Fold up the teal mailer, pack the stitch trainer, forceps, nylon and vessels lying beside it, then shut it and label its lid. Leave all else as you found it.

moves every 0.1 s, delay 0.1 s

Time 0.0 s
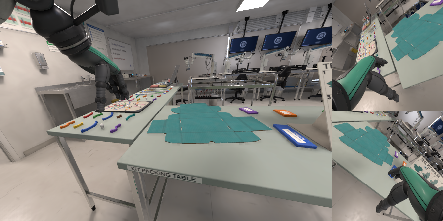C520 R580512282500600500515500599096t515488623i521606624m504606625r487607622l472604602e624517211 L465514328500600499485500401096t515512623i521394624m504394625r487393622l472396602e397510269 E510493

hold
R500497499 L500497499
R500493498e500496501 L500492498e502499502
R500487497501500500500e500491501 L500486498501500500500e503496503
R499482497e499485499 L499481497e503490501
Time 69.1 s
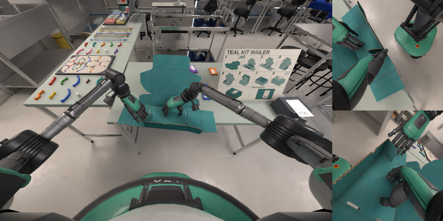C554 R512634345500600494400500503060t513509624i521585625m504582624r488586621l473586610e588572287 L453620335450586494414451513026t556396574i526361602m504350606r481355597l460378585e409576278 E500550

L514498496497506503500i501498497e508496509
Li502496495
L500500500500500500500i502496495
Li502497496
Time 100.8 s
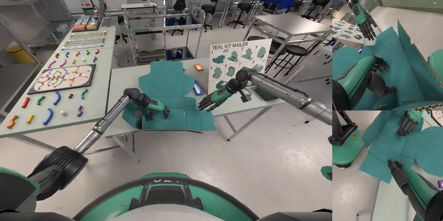C554 R576623350538592497408538512029t555604574i527643597m504652603r482645597l460623586e613555276 L492634340502600495402501481062t515492624i521415625m504414625r487414622l472412609e425591270 E500550

R500504544499491495500
R497509546501492498500
R494510543504494498500
R489509536509497498500
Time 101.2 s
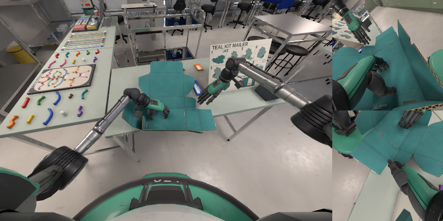C554 R577622367546589501411546499030t555604574i527643597m504653602r482645597l460623586e598556291 L492634340503600495402502481062t515492624i521415625m504414625r487414622l472412609e425591269 E500550

R482507526511498498500
R474504512
R473502499499499501500e492499504 Lm499501500
R485499487492499502500e496497503
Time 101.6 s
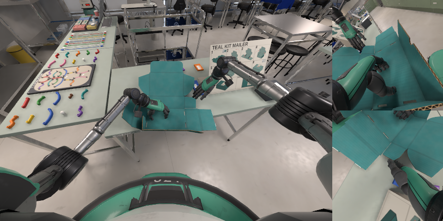C554 R571625378549587511413549501030t555604574i527643597m504654602r482645597l460623586e588556297 L492634340503600495402502481062t515492624i521415625m504414625r487414622l472412609e424591269 E500550

R499497479491500502500i501501499
R504496473494502501500 Lm499500501
R505496469498505500500
R503495467499507500500
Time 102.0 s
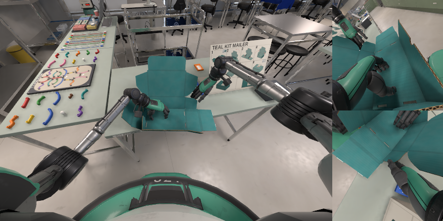C554 R568624370547588503412547497030t555604574i526644597m504654602r482645597l460623586e591556295 L492634340503600495402502481062t515492624i521415625m504415625r487414622l472412609e425591269 E500550

R500495467499508501500
R496495468499509501500
R492495469500510500500 Lm500499501
R488496470500511500500i502500499
